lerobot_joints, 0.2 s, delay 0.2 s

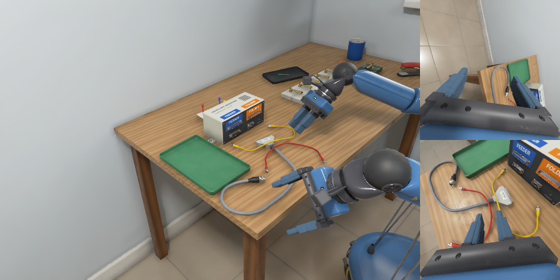R joints 8 -12 124 23 -73 150, 492 -187 74, 65 29 -71, 40 -91 0, 28. L joints 15 1 121 24 -80 -157, 560 250 139, 71 -23 -67, 30 -76 58, 94. Torso joints 627. Base. Camera 638 794 681, 12 -82 -56, -99 -11 -6
{"right_j1.pos": 7.6, "right_j2.pos": -11.9, "right_j3.pos": 123.8, "right_j4.pos": 22.8, "right_j5.pos": -72.7, "right_j6.pos": 149.5, "right_grip.pos": 30, "left_j1.pos": 14.9, "left_j2.pos": 1.4, "left_j3.pos": 121.1, "left_j4.pos": 24.4, "left_j5.pos": -80.2, "left_j6.pos": -156.9, "left_grip.pos": 100, "t1.pos": 626.7, "forward.pos": 0.0, "left.pos": 0.0, "turn_left.pos": 0.0}

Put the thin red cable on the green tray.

{"right_j1.pos": 2.7, "right_j2.pos": -12.1, "right_j3.pos": 119.8, "right_j4.pos": 15.9, "right_j5.pos": -65.4, "right_j6.pos": 158.3, "right_grip.pos": 22, "left_j1.pos": 14.9, "left_j2.pos": 1.3, "left_j3.pos": 121.0, "left_j4.pos": 24.4, "left_j5.pos": -80.2, "left_j6.pos": -157.0, "left_grip.pos": 100, "t1.pos": 626.7, "forward.pos": -0.1, "left.pos": -0.1, "turn_left.pos": 0.0}
